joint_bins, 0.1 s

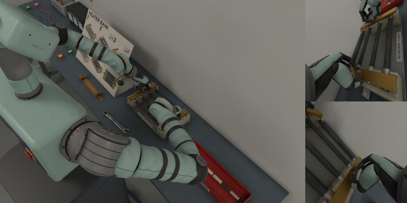R joints 39 41 -63 105 42 -89 105, 452 -143 60, 0 0 -100, 99 -11 0, 3, tips 15 28 89, 15 50 92, 6 38 53. L joints 62 43 -87 89 62 -35 39, 487 87 60, 0 0 -100, -69 72 0, 3, tips 14 -28 89, 17 -50 92, 6 -38 53. Torso joints 392. Base. Camera -108 -540 1011, 46 44 -77, 68 -74 -1

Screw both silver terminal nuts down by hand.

131 134 124 129 127 144 114 18 128 127 128 128 129 128 128 128 128 124 127 134 131 119 116 148 16 128 129 128 128 128 128 128 128 128 128 128 128 128
